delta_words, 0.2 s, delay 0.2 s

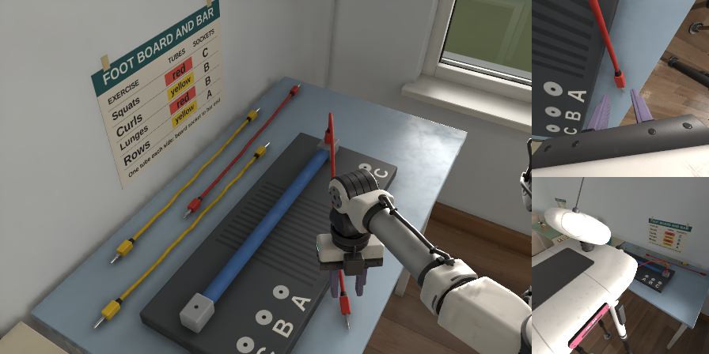R 151 779 532, 4 98 -17, 100 -3 7, 36. Base. Camera 855, 0 68 73, 100 0 0

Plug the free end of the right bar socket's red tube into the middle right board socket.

R right 2 down 43 away 4 tipnear 4 cw 3 tipright 7
